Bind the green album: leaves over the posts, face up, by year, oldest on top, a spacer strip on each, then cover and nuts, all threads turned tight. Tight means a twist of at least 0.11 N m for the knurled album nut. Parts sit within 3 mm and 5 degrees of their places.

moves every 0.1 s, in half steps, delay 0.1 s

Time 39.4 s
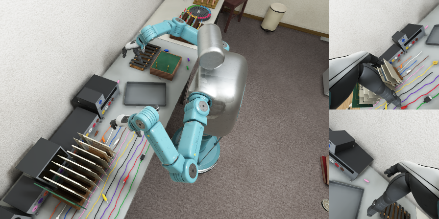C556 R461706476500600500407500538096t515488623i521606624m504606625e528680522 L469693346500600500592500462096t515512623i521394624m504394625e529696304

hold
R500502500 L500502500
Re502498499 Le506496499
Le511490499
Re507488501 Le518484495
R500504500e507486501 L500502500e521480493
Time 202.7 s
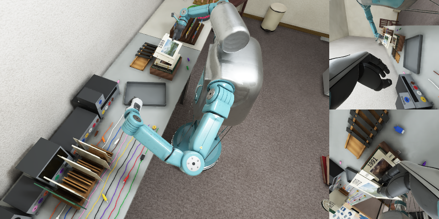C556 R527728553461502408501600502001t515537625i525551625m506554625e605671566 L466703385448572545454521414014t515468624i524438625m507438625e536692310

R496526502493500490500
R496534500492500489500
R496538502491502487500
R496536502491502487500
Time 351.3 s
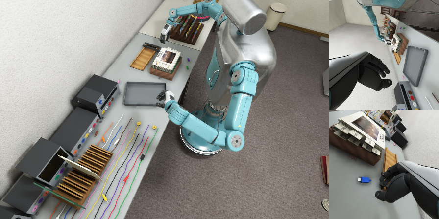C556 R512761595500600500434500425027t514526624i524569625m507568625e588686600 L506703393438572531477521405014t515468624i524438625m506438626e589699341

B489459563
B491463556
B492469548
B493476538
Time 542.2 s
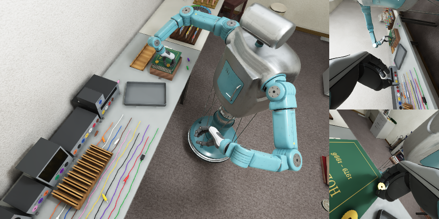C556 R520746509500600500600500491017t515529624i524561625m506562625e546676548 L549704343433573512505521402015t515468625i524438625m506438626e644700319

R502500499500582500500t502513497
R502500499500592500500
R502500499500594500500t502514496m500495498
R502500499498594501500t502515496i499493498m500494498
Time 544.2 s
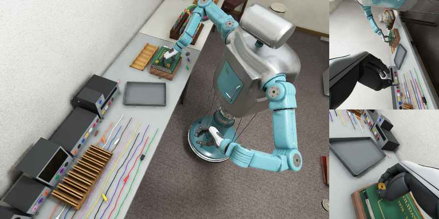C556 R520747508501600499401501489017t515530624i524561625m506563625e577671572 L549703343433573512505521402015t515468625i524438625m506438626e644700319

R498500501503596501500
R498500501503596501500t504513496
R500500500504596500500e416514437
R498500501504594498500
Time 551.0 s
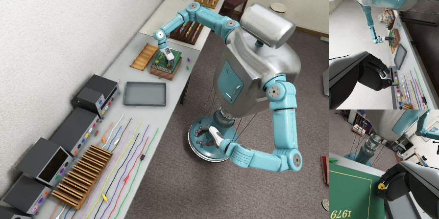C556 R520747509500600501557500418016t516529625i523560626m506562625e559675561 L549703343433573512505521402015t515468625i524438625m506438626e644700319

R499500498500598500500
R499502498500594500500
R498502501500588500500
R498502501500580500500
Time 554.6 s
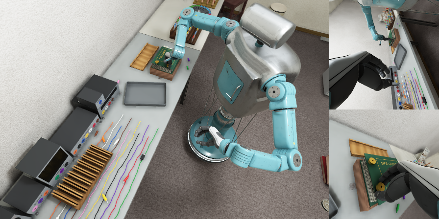C556 R519747509500600500469500595028t515525625i524568626m506568626e548679550 L549703343433573512505521402015t515468625i524438625m506438626e644700319

R500500500500434500500e529480537
R502500499500412500500
R502500499498400501500
R503500501499396498500
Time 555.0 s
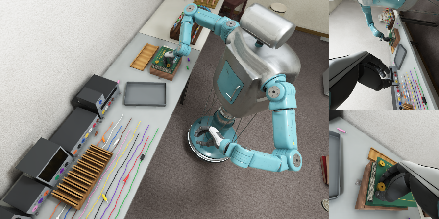C556 R520747508500600500425500566028t515525625i524568626m506568626e554676557 L549704343433573512505521402015t515468625i524438625m506438626e644700319

R501500502500396500500
R501500502498396501500
R501500502498402501500
R501500502497406499500
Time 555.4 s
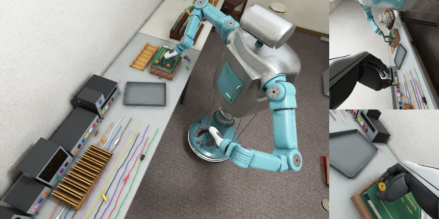C556 R520747508500600501400501496028t515525625i524568626m506568626e573672570 L549703343433573512505521402015t515468625i524438625m506438626e644700319

R498500501499416498500
R496498502498428501500
R498498501498434501500
R498500501500436500500
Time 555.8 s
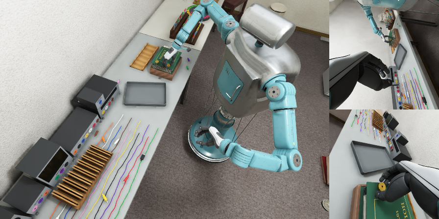C556 R520747509501600500419501442028t515525625i524568626m506568626e582670574 L549703343433573512505521402015t515468625i524438625m506438626e644700319

R498500501500438500500
R500500500500438500500
R500500500500434500500
R500500500500424500500
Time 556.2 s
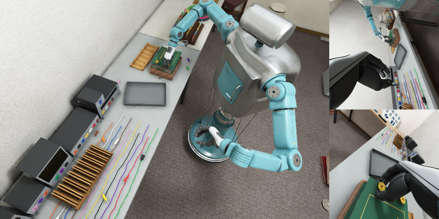C556 R520747509500600501453501412028t515525625i524568626m506568626e580670573 L549703343433573512505521402015t515468625i524438625m506438626e644700319

R499500498498412501500
R499500498497404499500
R499498498499400498500e425512459
R499500498500396500500
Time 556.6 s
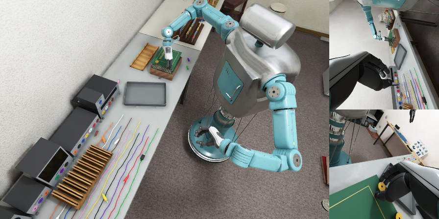C556 R520747509500600500516500401028t515525625i524568626m506568626e570673568 L549703343433573512505521402015t515468625i524438625m506438626e644700319

R500498500501396502500
R503502501502396499500
R500502500503396501500t500503500i500497500m500498500e436506441
R500502500501410502500t500506500i500493500m500494500
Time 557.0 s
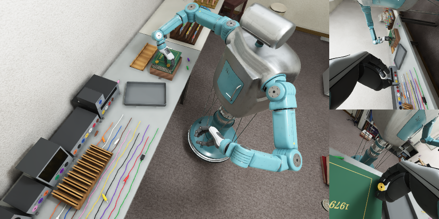C556 R520746509500600499580499440028t515525625i524568626m506568626e555675558 L549703343433573512505521402015t515468625i524438625m506438626e644700319

R501500502501432502500t500506500
R503502501502460499500t500506500i500493500m500494500
R502502499502484499500t500501499i500497499
Rt500507498i500497499m500498499
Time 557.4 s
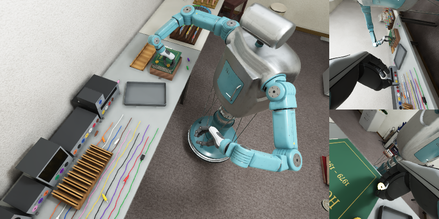C556 R520746509500600500598500478019t516528625i524562626m506563626e547676550 L549703343433573512505521402015t515468625i524438625m506438626e644700319

Rt500511497i499495498m500497498
Rt500515496i499494498m500496497
R500500500m500496498
Rt500513496
R502500499500514500500
R502500499500534500500t499512497
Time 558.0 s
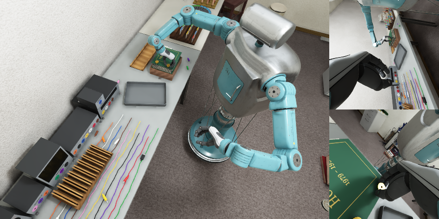C556 R520747509500600500598500478017t516529625i524561626m506562625e547676550 L549703343433573512505521402015t515468625i524438625m506438626e644700319

R502500499500558500500
R502500499500580500500
R501500497500592500500e549488549
R501500497500594500500t503513497
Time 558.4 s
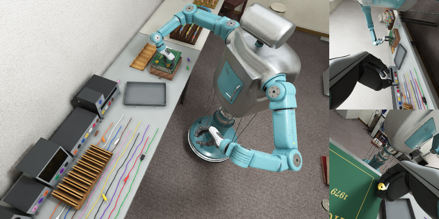C556 R520747509500600500581500442017t513529624i524560625m506562625e553676556 L549703343433573512505521402015t515468625i524438625m506438626e644700319

R499500498498594501500
R500500500498594501500
R500500500500594500500
R499500498500594500500
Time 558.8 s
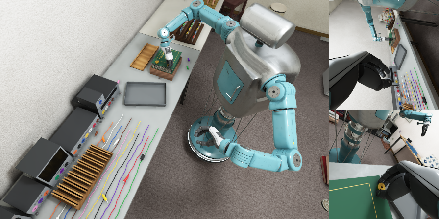C556 R520747509500600500525500403017t514529624i524560625m506562625e566673566 L549703343433573512505521402015t515468625i524438625m506438626e644700319

R500500500500588500500t504512497
R500500500500578500500
R500500500500572500500
R500500500500566500500
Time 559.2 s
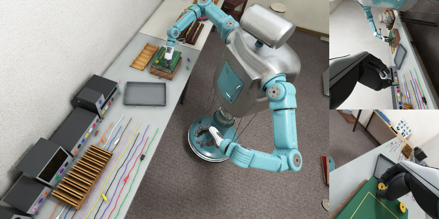C556 R520747508500600501462501407017t514530624i524561625m506563625e578670572 L549703343433573512505521402015t515468625i524438625m506438626e644700319

R500500500498562501500
R500502500500562500500
R500502500500566500500
R500502500500568500500
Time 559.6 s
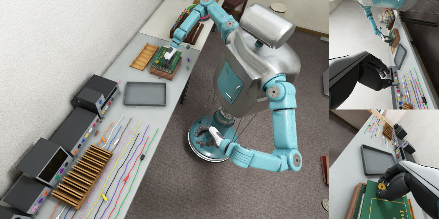C556 R520747508501600500425500434017t514530624i524561625m506563625e582669574 L549703343433573512505521402015t515468625i524438625m506438626e644700319

R500502500502574499500t505511497m500494498
R498500501503584501500
R496500502503592501500
R498500501501596502500e423522462
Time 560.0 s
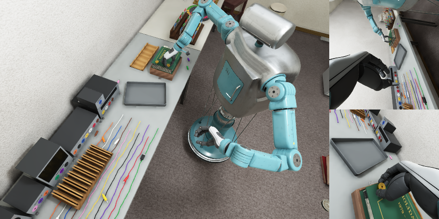C556 R520747508501600500402501483017t515530624i524561626m506564625e578671572 L549703343433573512505521402015t515468625i524438625m506438626e644700319

R498500501502596499500
R498500501502596499500
R498500501502596499500e415516435
R498500501504596500500
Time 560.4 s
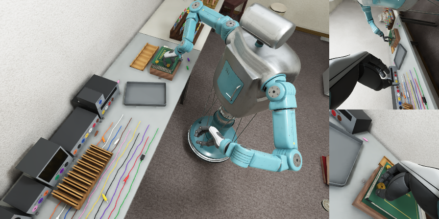C556 R519747508500600498413501550017t516530624i524562626m506563625e562675563 L549703343433573512505521402015t515468625i524438625m506438626e644700319

R498500501504590500500
R501500502504574498500
R501500502502552499500
R502500504502526499500
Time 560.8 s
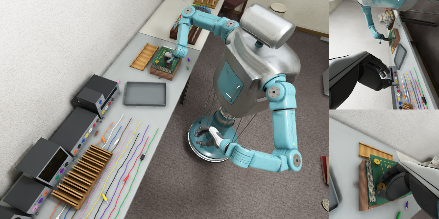C556 R519747508499600499459500591017t516530624i524560625m507564626e549679552 L549704343433573512505521402015t515468625i524438625m506438626e644700318

R504500503
Rt502511497m499492497
hold
Rt501507498i499498499m499495498
Rt500502500i500499500m500499500
Rt500499500i500501500m500501500
Rt500499500i500501500m501502500
Rt500498500i500502500m500502500
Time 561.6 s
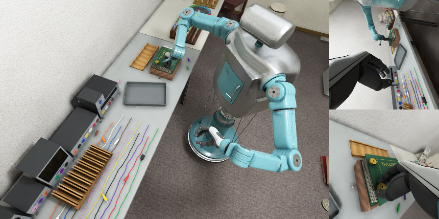C556 R519747508499600500470500595018t517529625i525561625m506565626e548679550 L549704343433573512505521402015t515468625i524438625m506438626e644700319

Rt500498500i500502500m500503500
Rt500496500i500503500m500503500
Ri499503500
Rt500499500
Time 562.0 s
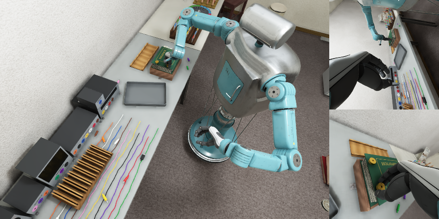C556 R519747509500600500470500595024t517527625i525564626m507568626e548679550 L549703343433573512505521402015t515468625i524438625m506438626e644700319

Ri500503500
R500500500500496500500t499501500i500502500
R502500499500480500500m500499500
R502500499500458500500
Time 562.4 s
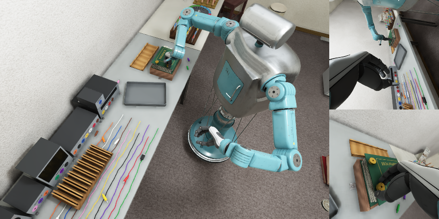C556 R519747509500600500469500595027t517526625i524567625m507569626e548679550 L549703343433573512505521402015t515468625i524438625m506438626e644700319

R502500499500434500500t499500500
R502500499500418500500
R500498500500412500500
R500498500500412500500
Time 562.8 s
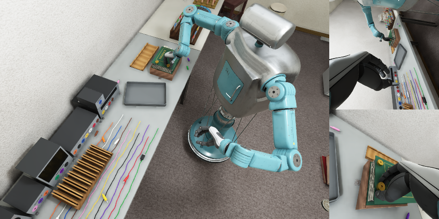C556 R520747508500600500431500573027t515526625i524567626m507568626e555678557 L549703343433573512505521402015t515468625i524438625m506438626e644700319

R501500502500412500500
R501500502500416500500
R500500500497432499500
R498500501497454499500
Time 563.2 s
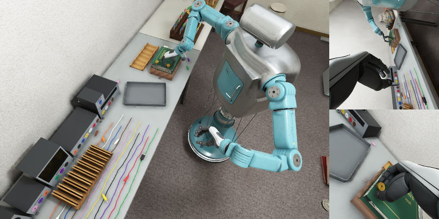C556 R520747508500600501401500517027t515526625i524567626m507568626e570673568 L549703343433573512505521402015t515468625i524438625m506438626e644700319

R498500501500478500500
R498500501
hold
Rt500505500i500495500m500495500
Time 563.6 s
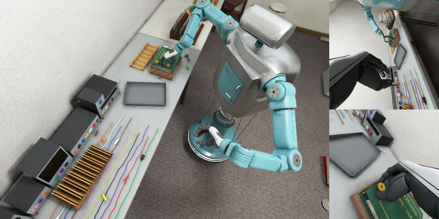C556 R520747509500600500400500496027t515526625i524567626m507568626e575672571 L549704343433573512505521402015t515468625i524438625m506438626e644700319

Rt500506500i500494500m500494500
Rm500494499
Rt500500499i500494500m500493500
Rt500508498i499496499m499495498
Rt502519494i498491497m499491496
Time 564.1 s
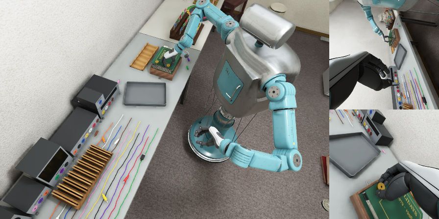C556 R519747509500600500400500496019t515528625i525562626m507562627e575672571 L549703343433573512505521402015t515468625i524438625m506438626e644700319

Rt503529489i497488495m499487493
Rt503529489i498487495
R500500500500502500500t503529489i498486495m499486494
R500500500500510500500m499486493
R500500500500522500500
R500500500500536500500t504528489
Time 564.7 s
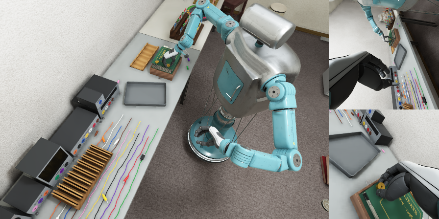C556 R520747509500600500400500499015t514531624i525561625m506562626e574672571 L549703343433573512505521402015t515468625i524438625m506438626e644700319

R500500500500544500500
R499500503500548500500e455502476
R499500503500544500500t509528489m499484493
R499500503500536500500
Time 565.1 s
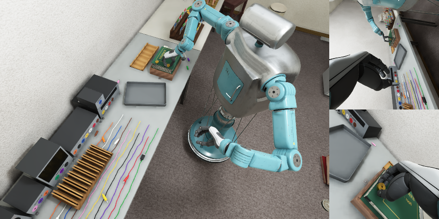C556 R520747508500600500404500528015t510531624i525560625m506563626e567674567 L549703343433573512505521402015t515468625i524438625m506438626e644700319

R501500502500526500500
R501500502502514499500
Rt512528489m499486494
Ri496486494
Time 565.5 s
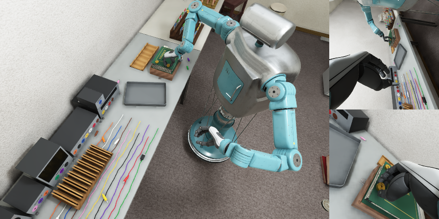C556 R520747509500600500411500546014t510531624i526561625m506561625e562674563 L549704343433573512505521402015t515468625i524438625m506438626e644700319

hold
R499500498498506501500
R499500498498524501500t512528489i496484494
R499500498500534500500
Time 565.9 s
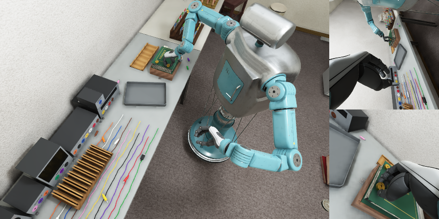C556 R520747509500600500412500548014t511531624i525561625m506560625e562674563 L549703343433573512505521402015t515468625i524438625m506438626e644700319

R499500498502524499500
hold
hold
hold
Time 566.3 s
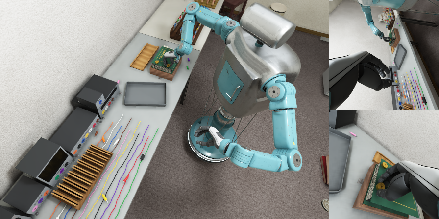C556 R519747509500600500420500561015t513531624i525560625m506561625e558675560 L549704343433573512505521402015t515468625i524438625m506438626e644700319

R500500500500520500500t511529488
R500500500500536500500
R500500500500528500500
R500500500500512500500
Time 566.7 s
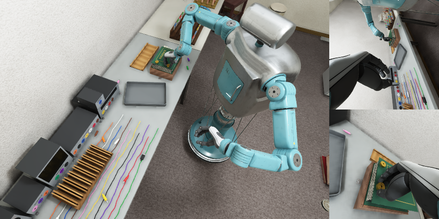C556 R520747509500600500429500570014t513531624i525560625m506561625e555676558 L549703343433573512505521402015t515468625i524438625m506438626e644700319

hold
hold
R500500500500520500500
R500500500500538500500
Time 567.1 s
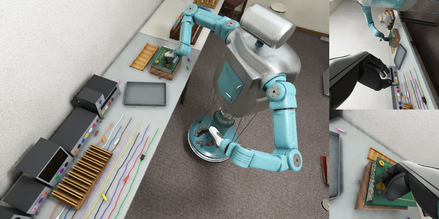C556 R520747509500600500432500573014t513531624i526560625m506561625e554677557 L549703343433573512505521402015t515468625i524438625m506438626e644700319

R500500500500530500500
Rt513529488i495484493
hold
hold
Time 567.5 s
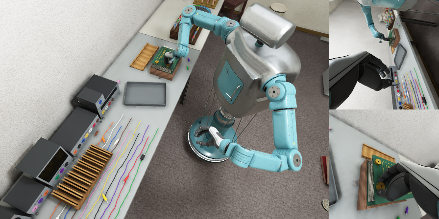C556 R520747509500600500446500584014t512531624i526561625m505561625e551678554 L549703343433573512505521402015t515468625i524438625m506438626e644700319

Rt511522492i496487495m500490495
Rt504508498i499495499m500497499
Rt500499500i501500500m500501500
Rt500499500i500501500m500501500
Rt501498500i500501500m500502500
Rt501498500i499502500m500502500
Rt502495500i500505500m500506500
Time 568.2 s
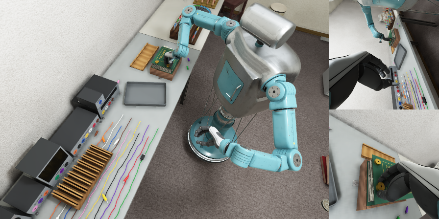C556 R520747509500600500446500584019t511529624i526563626m506563626e551678554 L549703343433573512505521402015t515468625i524438625m506438626e644700319

Rt502491500i499511499m500509500
Rt502493500i499508500
Rt502496500i498505500m501505500
hold
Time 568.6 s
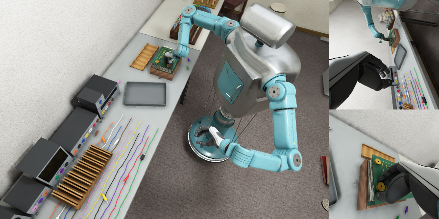C556 R520747509500600500446500584034t513522624i525572625m506571626e551678554 L549703343433573512505521402015t515468625i524438625m506438626e644700319

hold
R500498500
R500490500
R498478501
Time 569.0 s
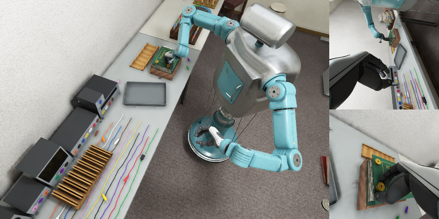C556 R520746509500600500446500584037t515521624i524573625m506573626e551678554 L549703343433573512505521402015t515468625i524438625m506438626e644700319

R495464503
R491450505
R483438507
R473432510
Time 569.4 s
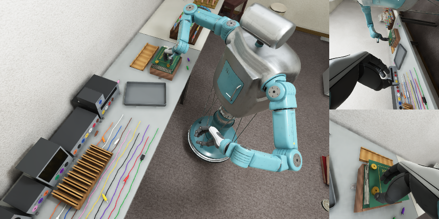C556 R518738509500600500446500584037t515521624i524573625m506573626e552675555 L549703343433573512505521402015t515468625i524438625m506438626e644700319

R468430513
R470432512
R476444511e504474507
R481460508500500500500
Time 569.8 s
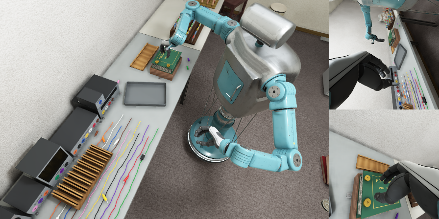C556 R512723512500600500446500584037t515521624i524573625m507573626e553671557 L549703343433573512505521402015t515468625i524438625m506438626e644700319

R490478503
R496492502
hold
hold
hold
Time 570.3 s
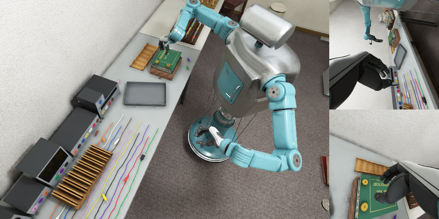C556 R510719513500600500446500584037t515521624i524573625m507573626e554668557 L549703343433573512505521402015t515468625i524438625m506438626e644701318

hold
R504506498500494500500i500499500m500499500e505492502 Le502494504
R505512497500486500500t501507500i500496500m500496499
R510520497500476500500t501502500i500498500m500497500
R512528496500468500500t501505499i500497499m500497499
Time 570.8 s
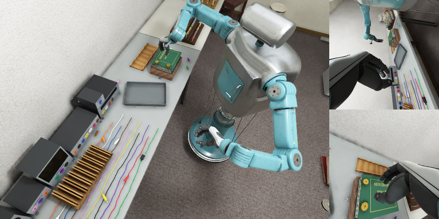C556 R511720512500600500442500582035t515522624i524572625m506571625e555667558 L549703343433573512505521402015t515468625i524438625m506438626e644700319

R512530493500464500500t501511498i499494499m500494499
R514530492500462500500t500501500i500498500m500499500
R515530494500462500500t500505499i500497499m500497499
R513530495498464501500t499494502i501503501m500503501
